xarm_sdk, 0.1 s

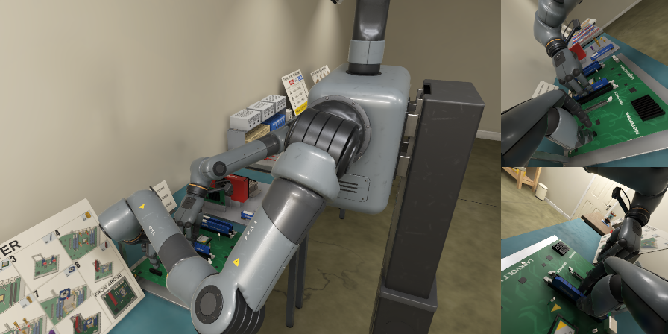R 475 36 54, 0 6 -100, 4 100 6, 4, tips 16 36 124, 24 57 126, 6 57 125, -13 42 56. L 493 169 77, -1 0 -100, -21 98 0, 0, tips 17 -36 124, 24 -56 125, 6 -44 75, -13 -40 67. Base. Camera -33 741 702, 37 -83 -43, -91 -41 0
right.set_servo_cartesian([474.8, 35.6, 53.7, 176.4, -0.4, 177.8])
right.set_gripper_position(39)
right.move_thumb(15.8, 35.9, 123.8)
right.move_index(24.3, 56.9, 125.7)
right.move_middle(5.6, 56.8, 125.1)
right.move_ring(-13.5, 42.1, 56.4)
left.set_servo_cartesian([492.8, 168.7, 77.1, 179.7, -0.3, -168.0])
left.set_gripper_position(0)
left.move_thumb(16.9, -36.1, 124.0)
left.move_index(24.3, -56.3, 125.1)
left.move_middle(5.6, -43.9, 75.4)
left.move_ring(-13.1, -40.2, 67.0)
base.move(0.0, 0.0, 0.0)

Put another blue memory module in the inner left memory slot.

right.set_servo_cartesian([474.4, 34.8, 53.2, 176.5, -0.5, 177.7])
right.set_gripper_position(77)
right.move_thumb(15.8, 33.8, 123.8)
right.move_index(24.4, 60.2, 125.6)
right.move_middle(5.6, 60.2, 125.0)
right.move_ring(-13.4, 42.1, 56.3)
left.set_servo_cartesian([492.8, 168.6, 76.8, 179.7, -0.3, -168.0])
left.move_thumb(17.0, -36.1, 124.0)
left.move_index(24.4, -56.1, 125.1)
left.move_middle(5.6, -43.9, 75.7)
left.move_ring(-13.1, -40.0, 67.4)
